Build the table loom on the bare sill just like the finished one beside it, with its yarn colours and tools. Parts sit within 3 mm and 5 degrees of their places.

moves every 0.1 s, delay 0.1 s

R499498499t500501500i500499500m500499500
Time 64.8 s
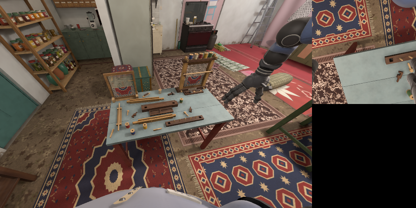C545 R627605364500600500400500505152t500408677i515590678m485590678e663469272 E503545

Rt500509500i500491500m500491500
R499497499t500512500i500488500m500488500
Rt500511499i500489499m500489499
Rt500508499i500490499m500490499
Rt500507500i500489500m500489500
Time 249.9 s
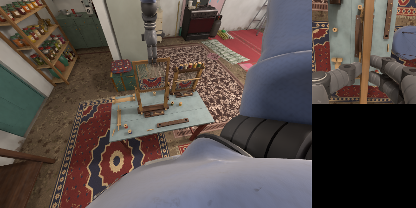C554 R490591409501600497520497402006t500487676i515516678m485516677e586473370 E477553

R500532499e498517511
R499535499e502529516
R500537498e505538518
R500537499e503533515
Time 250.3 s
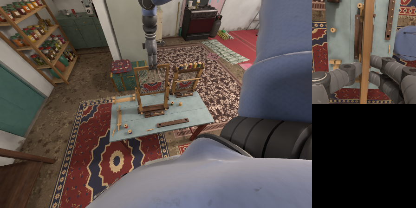C554 R490605409501600497520497402006t500487676i515516678m485516677e585481376 E477553

R500536499e499525512
R499536498
R499536497e501536514
R500537498t500521491m500481492e504541514
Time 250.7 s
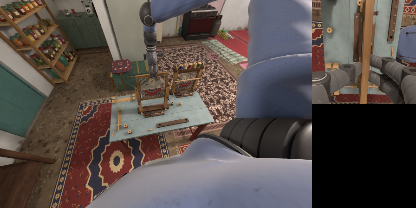C554 R490622409501600497520497402006t500487676i515516678m485516677e584493381 E477553

R501538499e501533511
R501537499e497524508
R499536498e494523508
R499536498e494524508
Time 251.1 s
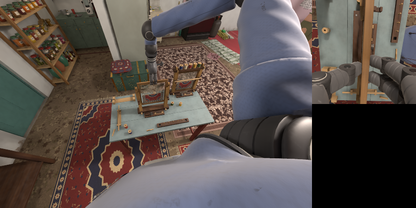C554 R490642409501600497520497402006t500487677i515516678m485516677e583509387 E477553

R499537498e497529508
R500535499e504537507
R501527498e502534506
R501518498e501518503
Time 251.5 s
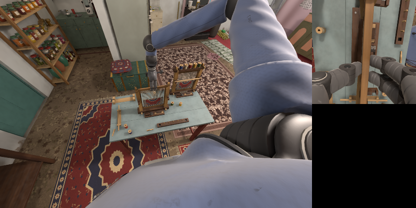C554 R490656409501600497520497402006t500487677i515516678m485516677e582519389 E477553

R500508498
R499501498
hold
hold
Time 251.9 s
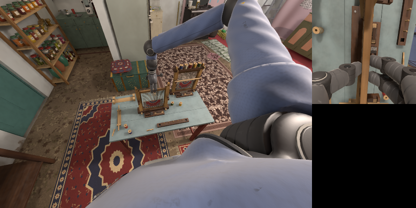C554 R490661409501600497520497402006t500487677i515515678m485516677e582523390 E477553

R500498499
hold
hold
hold
R499499498t500518492i500482492m500484493
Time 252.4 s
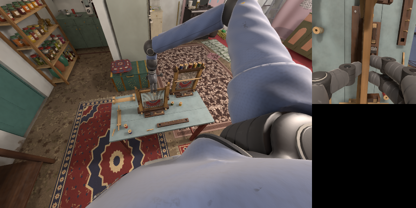C554 R490661409501600497520497402006t500487677i515515678m485516677e582523390 E477553

Rt500508497i500492497m500493497
R500499499t500499500i500501500m500501500
Rt500498500i500502500m500502500
Rt500497500i500503500m500503500
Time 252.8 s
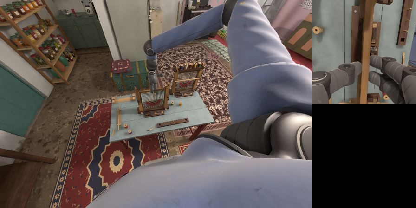C554 R490661409501600497520497402009t500486677i515517678m485517678e582523390 E477553

Rt500497500i500503500m500504500
Rt500490499i500507500m500507500
Rt500492499i500504500m500505500
Ri500502500m500501500
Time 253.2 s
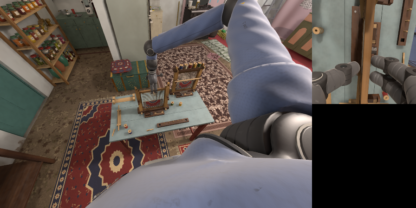C554 R490662409501600497520497402023t500477677i515523678m485523678e582523390 E477553

Rt500499500
hold
hold
R500487498t500493500i500507500m500507500
R502475497t500484500i500516500m500516500
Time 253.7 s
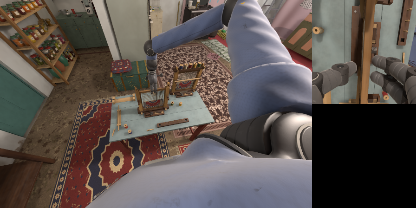C554 R490661409501600497520497402024t500476677i515523678m485523678e582523390 E477553

R510471490t500483500i500517500m500517500
R520476480
R533488470e537495487
R545503463501500500500e545504484
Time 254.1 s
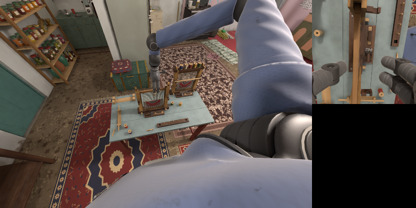C554 R500651401500600498520498402059t500458677i515540678m485540678e595517385 E477553

R546520462e544515485
R543533463e538523487
R536544468e528528491
R530550473e522531493
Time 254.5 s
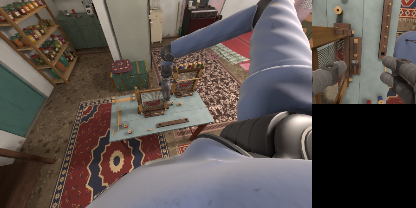C554 R518665387500600499520499402060t500458677i515541678m485540678e610526380 E477553

R527555475e519534494
R525557478501500500500e515536495
R524558480
R523557480501499500500
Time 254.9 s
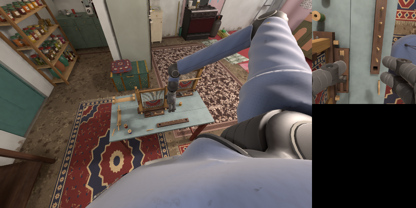C554 R529690377500600499520499402060t500458677i515541678m485541678e616541379 E477553

R522556480e508533496
R520552482
R516545485e514536490
R512535488501500501500e519539484
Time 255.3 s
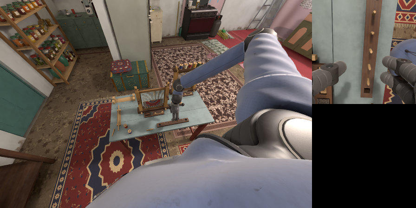C554 R538713370501600499521499402060t500458677i515541678m485541678e619556377 E477553

R508525492e517534484
R504516495e514525487
R501506498e508511493
R500500499501500500500e504503497
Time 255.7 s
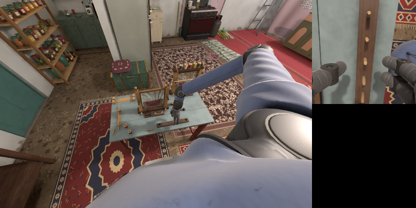C554 R540722368500600500521500402060t500458677i515541678m485541678e623566373 E477553

Re503501498
hold
R499500498
R498508497e501511497
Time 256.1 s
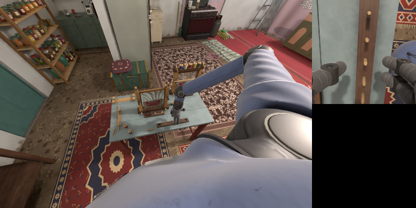C554 R540722368500600500521500402060t500458677i515541678m485541678e624567372 E477553

R498516496e503520494
R499524496e499522496
R500528498
R500523499
